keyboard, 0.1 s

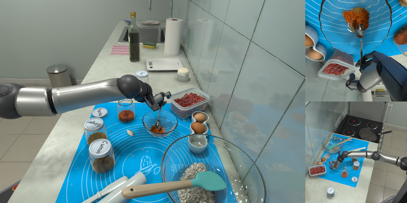R 70 380 544, 87 11 47, -28 91 31, 12, tips 14 22 90, 15 57 92, 5 37 62, -8 34 55. Camera 472, 2 59 81, 100 -3 0

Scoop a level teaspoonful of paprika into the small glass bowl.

> z9
